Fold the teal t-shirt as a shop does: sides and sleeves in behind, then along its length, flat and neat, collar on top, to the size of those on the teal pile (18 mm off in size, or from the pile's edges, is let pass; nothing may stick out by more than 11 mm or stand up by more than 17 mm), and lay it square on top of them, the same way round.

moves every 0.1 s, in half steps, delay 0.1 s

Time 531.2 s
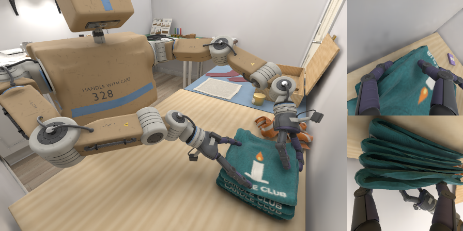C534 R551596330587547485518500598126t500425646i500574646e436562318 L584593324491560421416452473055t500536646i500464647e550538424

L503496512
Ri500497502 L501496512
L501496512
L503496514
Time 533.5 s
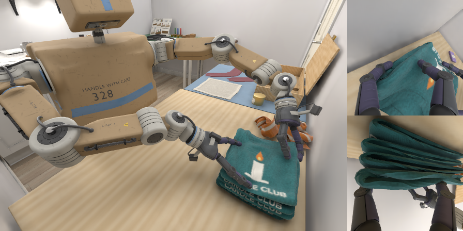C534 R551596330587547485518499598126t500425646i500574646e436562318 L589593332491560421416452473056t500536646i500464646e553537430

L503496512
Ri500497502 L503496514i500500501
L503496512
L503496512
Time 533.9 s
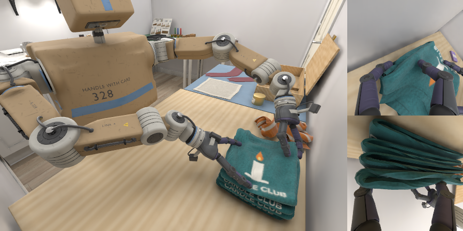C534 R551596330587547485518500598126t500425646i500574647e436562318 L591593335493560421416453472056t500536646i500464647e553537432

Ri500497501 L503496512
L503496514
L503496512
L503496512
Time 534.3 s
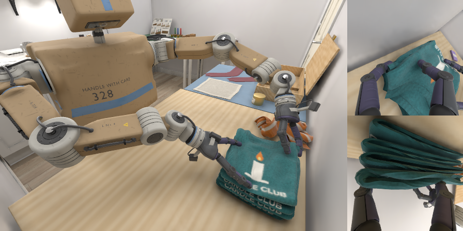C534 R551596330587547485517499598126t500425646i500574647e436562318 L592593337492560421416453472055t500536646i500464647e554537433

L503498512
L501496512
L503496512
L503496512
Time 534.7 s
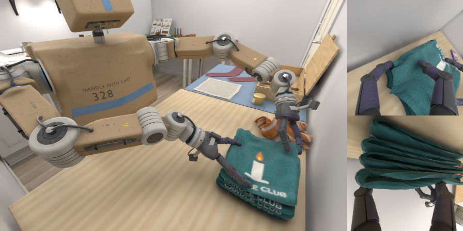C534 R551596330587547485517499598126t500425646i500574647e436562318 L594593339493560421416453472055t500536646i500465647e554537435

L505496512
Ri500498500 L505496512
L505496510
Rt500500501 L505496510
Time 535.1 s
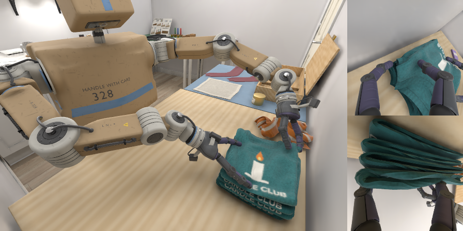C534 R551596330587547485518499598126t500425646i500574646e436562318 L596593342493560421416453472055t500536646i500464647e555537436

L507494510
L507492512
Rt500501500 L507492510
L507494510
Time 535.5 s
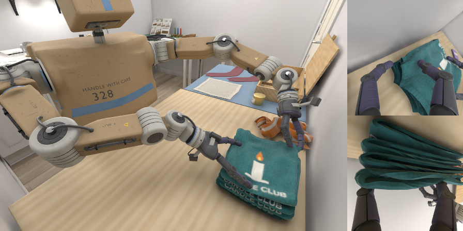C534 R551596330587547485518500598126t500425647i500574646e436562318 L599592344492560421416453472055t500536646i500464647e555538436

L504496508
Ri500498501 L500496506
Ri500497502
L496496502
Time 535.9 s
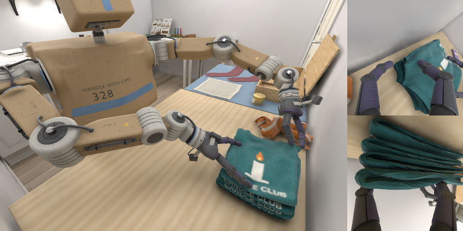C534 R551596330587547485518500598126t500426646i500574647e436562318 L600592345492560421416453472055t500536646i500464647e555539436

Rt500500499
hold
Lt500499500i500501500
L496494504500498504500t500495500i500507499
L496494506500496506500t500497500i500503500
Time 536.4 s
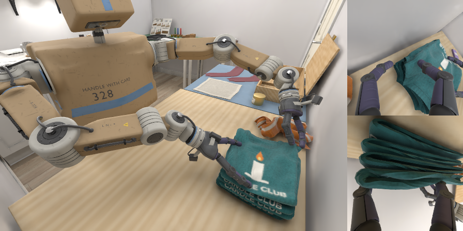C534 R551596330587547485518499598126t500426645i500574647e436562318 L600592345492560421417452472052t500535646i500466647e555539436

Rt500500501 L499494510497494510500t500492499i500511498
L499492514497492512500t500499500i500501500
L499494516497490514500t500496499i500506499
L497494512497490514500t500499500i500500501
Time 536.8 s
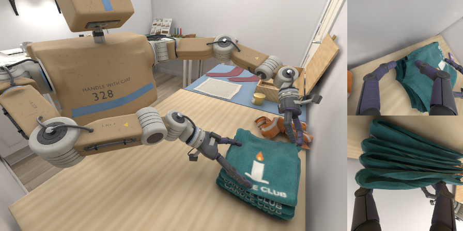C534 R551596330587547485518499598126t500425646i500574647e436562318 L600592347492558419423445468041t500530646i500472646e556539439

Ri500498500 L499496512497490516500t500499500i500499500
L499496512497492516500t500501501i500499501
L497496510497492516500t500497500i500505499
L495498510497490514500t500500501i500501500
